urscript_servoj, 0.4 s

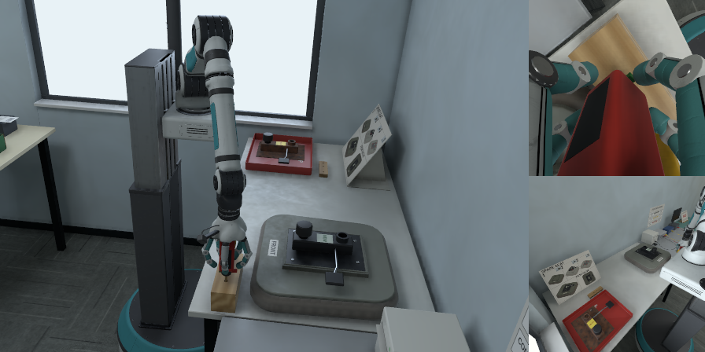R joints 69 49 101 -2 28 -157, 251 -507 138, 0 -4 -100, 0 100 -4, 55, tips 0 -39 146, 35 -12 147, 19 28 145, -15 30 145, -33 -8 146. Torso joints 826. Base. Camera 393 -1548 948, -4 89 -45, 100 8 5
servoj([1.2037, 0.8474, 1.7595, -0.0346, 0.4924, -2.7409])
rq_move(167)
set_thumb([0.000, -0.039, 0.146])
set_index([0.035, -0.012, 0.147])
set_middle([0.019, 0.028, 0.145])
set_ring([-0.015, 0.030, 0.145])
set_little([-0.033, -0.008, 0.146])
set_torso([0.826])
set_base([0.000, 0.000, 0.0000])

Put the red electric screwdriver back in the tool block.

servoj([1.2030, 0.8385, 1.7646, -0.0347, 0.4957, -2.7401])
rq_move(143)
set_thumb([0.000, -0.043, 0.146])
set_index([0.041, -0.013, 0.147])
set_middle([0.025, 0.034, 0.146])
set_ring([-0.025, 0.035, 0.146])
set_little([-0.041, -0.012, 0.146])
